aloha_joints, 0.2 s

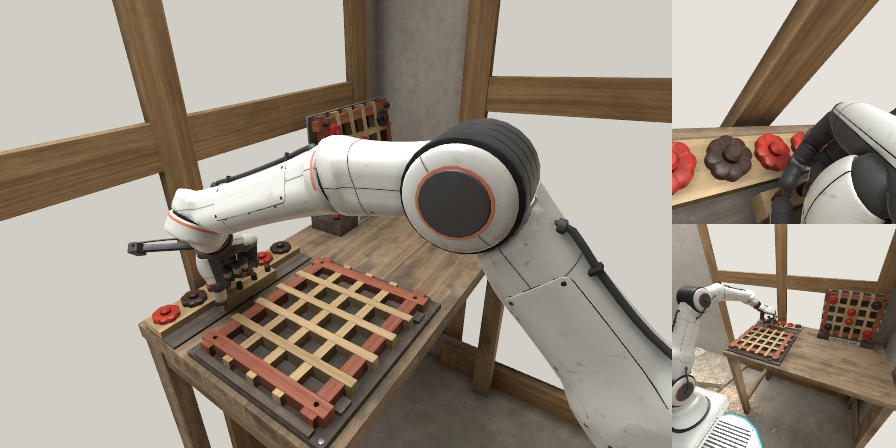R joints 0 34 77 -57 56 59, 800 -100 39, 5 -4 -100, 63 -77 6, 0, tips 25 50 154, 26 80 156, 9 61 100, -14 57 89, -30 56 80. Torso joints 342. Base. Camera 213 332 524, 50 -75 -44, -84 -53 -6
[0.000, 0.591, 1.352, -0.990, 0.985, 1.028, 0.00, 0.025, 0.050, 0.154, 0.026, 0.080, 0.156, 0.009, 0.061, 0.100, -0.014, 0.057, 0.089, -0.030, 0.056, 0.080, 0.342, 0.000, 0.000, 0.000]

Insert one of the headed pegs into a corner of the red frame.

[-0.001, 0.581, 1.336, -0.983, 1.008, 1.000, 0.00, 0.025, 0.053, 0.153, 0.027, 0.077, 0.155, 0.009, 0.061, 0.096, -0.014, 0.057, 0.085, -0.029, 0.057, 0.077, 0.343, 0.000, 0.000, 0.000]
